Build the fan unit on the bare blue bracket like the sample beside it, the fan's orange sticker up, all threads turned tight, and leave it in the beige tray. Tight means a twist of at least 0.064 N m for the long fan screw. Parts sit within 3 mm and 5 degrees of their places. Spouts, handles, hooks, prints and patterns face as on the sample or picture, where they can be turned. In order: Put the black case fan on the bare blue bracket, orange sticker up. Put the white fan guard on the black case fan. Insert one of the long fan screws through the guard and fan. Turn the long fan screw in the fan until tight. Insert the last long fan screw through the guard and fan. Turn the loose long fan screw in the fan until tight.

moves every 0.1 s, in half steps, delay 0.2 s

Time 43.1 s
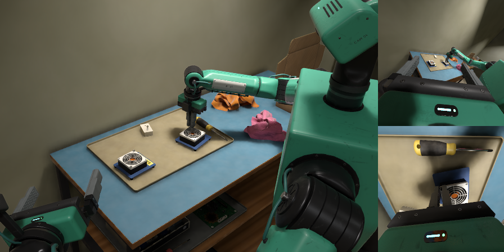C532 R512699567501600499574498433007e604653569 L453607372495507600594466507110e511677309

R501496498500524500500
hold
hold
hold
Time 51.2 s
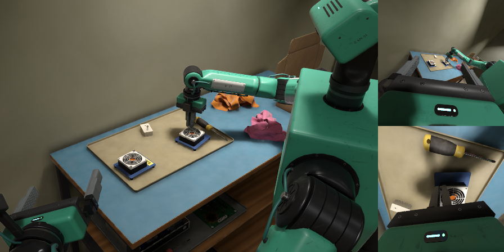C532 R511699567501600499586498449007e603653569 L453607372495507600594466507110e511677309

R503498499500564500500
R501496498500524500500
R501496498
hold
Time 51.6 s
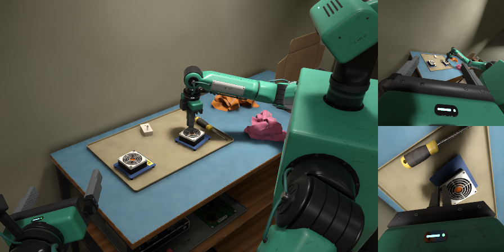C532 R511699567501600499543499410007e603658567 L453607372495507600594466507110e511677309

hold
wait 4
R503496499500496500510
R503494499500492500500
R503496499502486501500
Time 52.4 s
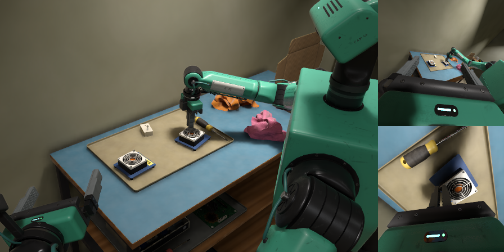C532 R511699567501600499543499410007e603658567 L453607372495507600594466507110e511677309

R502498501502472501500
R502500501502442501500
R503498499500412500500
R501498498500396500500
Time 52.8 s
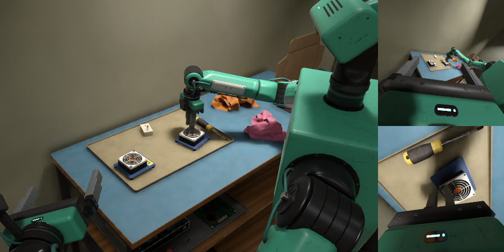C532 R511699568501600500558500418017e603657567 L453607372495507600594466507110e511677309

R503498499500394500500
R503498499500394500500
R503498499501394498500
R500498500500394500500
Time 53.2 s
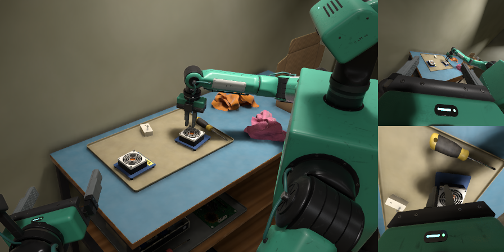C532 R511699567500600500599500489017e604650571 L453607372495507600594466507110e511677309

R501498498500394500500
R503498499500394500500
R503498499500392500500
R503498499500392500500
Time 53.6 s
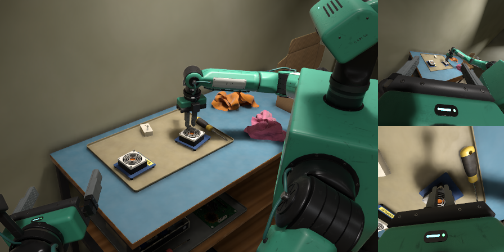C532 R511699567501600500584499554017e604647572 L453607372495507600594466507110e511677309

R502498501500394500500
R503498499500394500500
R503498499500394500500
R501498498500394500500
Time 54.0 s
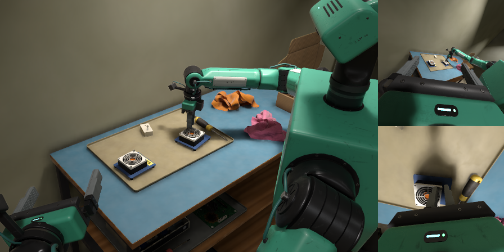C532 R511699568500600500521500598017e604643573 L453607372495507600594466507110e511677309

R503500499501394498500
R502498501500394500500
R502498501498394499500
R503498499500394500500
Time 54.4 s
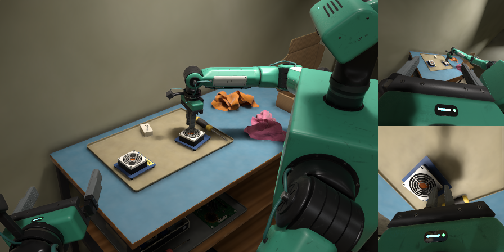C532 R511699567501600501446500584017e604641574 L453607372495507600594466507110e511677309

R501498498500392500500
R501498498500392500500
R503498499501394498500
R503498499500394500500
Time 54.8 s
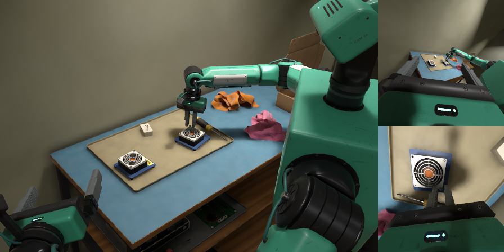C532 R511699567500600500402500521017e604638575 L453607372495507600594466507110e511677309

R503498499500394500500
R502498501500394500500
R500498500500394500500
R501498498501394498500
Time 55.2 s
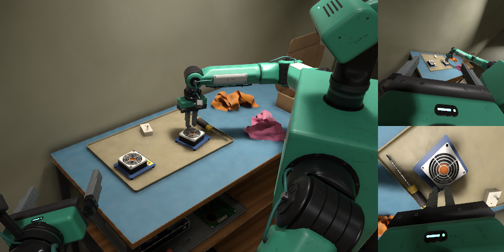C532 R511699567500600500415500447017e604637576 L453607372495507600594466507110e511677309

R503498499501400498500
R503498499500436500500
hold
R501498498500496500500
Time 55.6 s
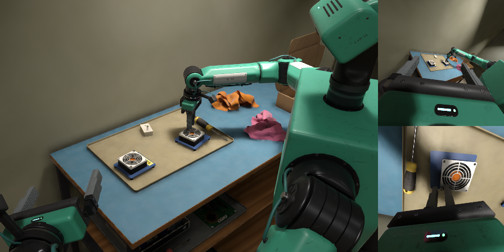C532 R511699568501600500473500404017e604635576 L453607372495507600594466507110e511677309

hold
hold
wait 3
R503500499
hold
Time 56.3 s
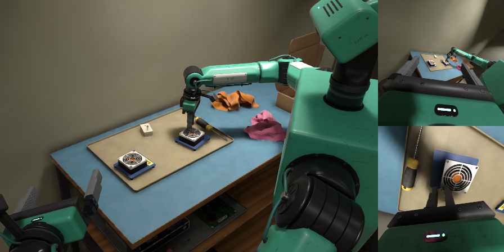C532 R511699568501600500477500403017e604635576 L453607372495507600594466507110e511677309

hold
hold
R501496498
R498496499500500500490
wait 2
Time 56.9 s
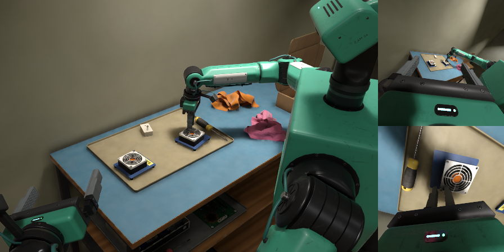C532 R511699567501600500477500403017e604635576 L453607372495507600594466507110e511677309

hold
R501498498500508500497
R501498498500544500500
R501498498500584500500
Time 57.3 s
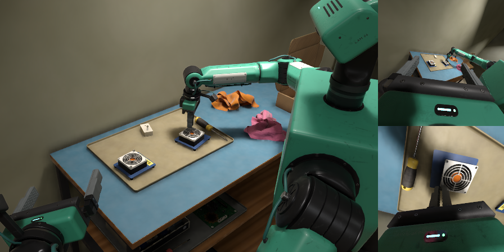C532 R511699567501600500476500403007e603635576 L453607372495507600594466507110e511677309

R501498498501604503500
R501498498501610503500
R503498499500610500500
R502498501500608500500
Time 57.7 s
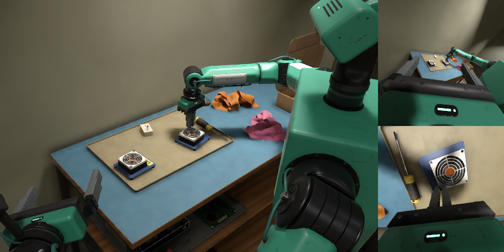C532 R511699567500600500425500434007e603636576 L453607372495507600594466507110e511677309

R502498501500608500500
R502498501502610501500e498518495
R501498498501610503500
R501498498499608502500
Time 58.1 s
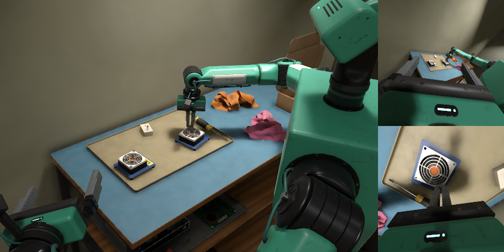C532 R511699568501600500400501507007e603638575 L453607372495507600594466507110e511677309

R501498498499608502500
R501498498500608500500
R501498498500610500500
R503498499500610500500
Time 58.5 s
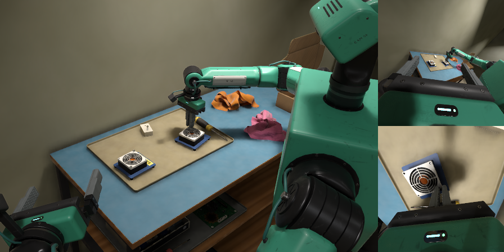C532 R511699568500600500436500577007e604641574 L453607372495507600594466507110e511677309

R503498497502608501500
R502498496502608501500
R502498496500610500500
R501498498499610502500
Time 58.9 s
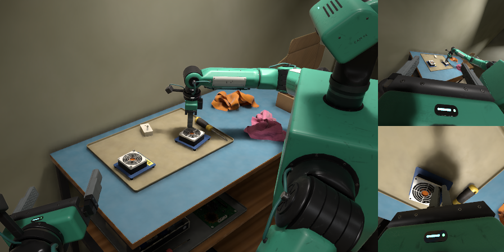C532 R511699568501600500510500600007e604643574 L453607372495507600594466507110e511677309

R500498500501608503500e497522492
R501496498502608501500
R501496498500610500500
R501498498499610502500
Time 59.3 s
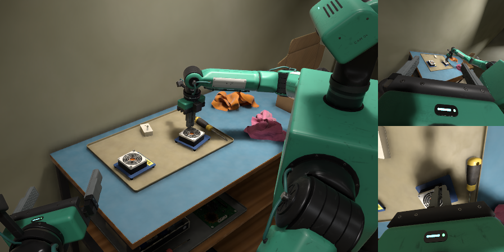C532 R511699567500600500578500562007e604646572 L453607372495507600594467507110e511677309

R502498501499608502500
R503496499500608500500
R501496498500610500500e491530485
R501496498502610501500
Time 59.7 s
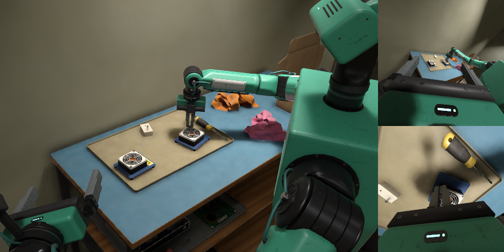C532 R511699567500600500599500487007e604650571 L453607372495507600594466507110e511677309

R501498498500608500500
R503498499500600500500
R501498498499564502500
R503496499500526500500
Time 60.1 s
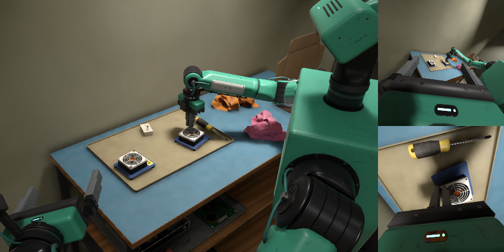C532 R511699567501600500560500420007e603656568 L453607372495507600594466507110e511677309

R503496499500504500500
hold
R501496498500498500510
R501496498500496500500
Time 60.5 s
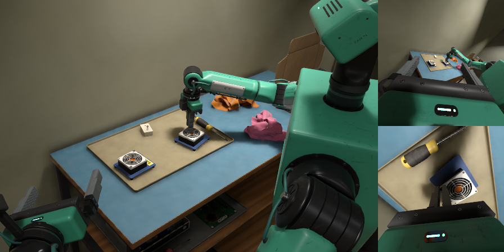C532 R511699567501600500543500410007e603658567 L453607372495507600594466507110e511677309

R501498498500486500500
R503500499500452500500
R502498501500414500500
R502498501500396500500
